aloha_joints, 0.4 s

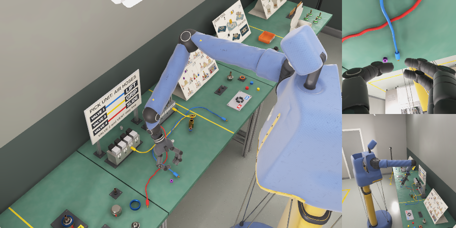R joints 88 25 -126 97 -53 22 -67, 594 -75 71, -44 17 -88, -64 -75 17, 23, tips 0 -24 159, 15 22 160, -15 22 160. Torso joints 910. Camera 311 1094 1699, 17 -68 -71, -97 -24 0
[1.534, 0.439, -2.195, 1.698, -0.918, 0.381, -1.163, 0.15, 0.000, -0.024, 0.159, 0.015, 0.022, 0.160, -0.015, 0.022, 0.160, 0.910]

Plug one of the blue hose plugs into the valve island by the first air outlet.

[1.530, 0.429, -2.192, 1.696, -0.921, 0.372, -1.153, 0.15, 0.000, -0.024, 0.159, 0.015, 0.023, 0.160, -0.015, 0.022, 0.160, 0.910]
